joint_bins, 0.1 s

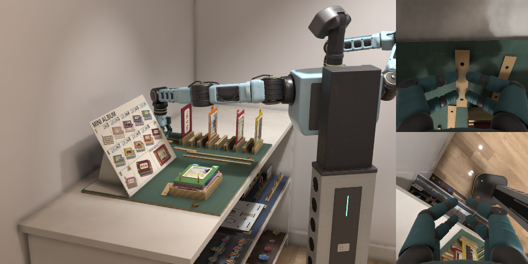R joints 131 40 -116 114 -61 80 56, 404 -128 1038, 0 0 -100, -99 -15 0, 12, tips 19 -14 131, 19 14 131, -19 14 131, -19 -15 131. L joints 71 69 -82 46 -88 79 -56, 450 633 840, 0 0 -100, 85 -52 0, 10, tips 19 13 109, 19 -13 109, -19 -13 109, -19 13 109. Torso joints 669. Base. Camera -1888 821 1669, 94 -14 -32, -15 -99 0

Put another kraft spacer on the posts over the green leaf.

128 128 128 128 128 128 128 27 128 128 128 128 128 128 128 128 128 128 128 128 135 135 131 141 126 137 127 0 128 128 128 128 128 128 128 128 128 128 128 128 128 128 128 128
